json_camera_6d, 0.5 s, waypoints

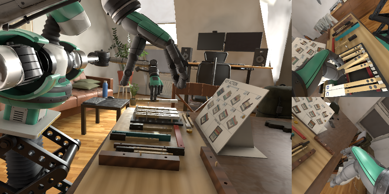R 13 -34 411, -4 98 20, 99 2 13, 96, tips 15 -12 123, 21 106 124, 4 106 125, -13 107 122, -28 104 102. L 40 11 1127, -4 99 15, -15 -16 98, 8, tips 15 -35 124, 24 -58 126, 6 -59 125, -10 -43 56, -22 -42 51. Base. Camera 352, 5 -98 -20
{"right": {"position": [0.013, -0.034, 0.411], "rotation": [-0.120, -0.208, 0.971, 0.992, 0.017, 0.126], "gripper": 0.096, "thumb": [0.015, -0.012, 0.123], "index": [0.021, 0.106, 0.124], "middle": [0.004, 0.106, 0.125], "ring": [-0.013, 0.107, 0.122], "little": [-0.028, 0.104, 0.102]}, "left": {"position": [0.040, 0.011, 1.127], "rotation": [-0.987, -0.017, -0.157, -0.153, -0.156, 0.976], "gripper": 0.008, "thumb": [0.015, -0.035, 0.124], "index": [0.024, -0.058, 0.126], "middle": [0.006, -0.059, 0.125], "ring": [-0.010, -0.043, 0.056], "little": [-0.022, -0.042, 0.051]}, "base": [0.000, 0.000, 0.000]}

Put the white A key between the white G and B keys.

{"right": {"position": [0.013, -0.034, 0.411], "rotation": [-0.120, -0.208, 0.971, 0.992, 0.018, 0.126], "gripper": 0.096, "thumb": [0.015, -0.012, 0.123], "index": [0.021, 0.106, 0.124], "middle": [0.004, 0.106, 0.125], "ring": [-0.013, 0.107, 0.122], "little": [-0.028, 0.104, 0.102]}, "left": {"position": [0.040, 0.033, 1.155], "rotation": [-0.998, -0.061, 0.028, 0.037, -0.148, 0.988], "gripper": 0.000, "thumb": [0.016, -0.045, 0.121], "index": [0.023, -0.053, 0.124], "middle": [0.006, -0.055, 0.124], "ring": [-0.010, -0.043, 0.056], "little": [-0.022, -0.042, 0.051]}, "base": [0.000, 0.000, 0.000]}
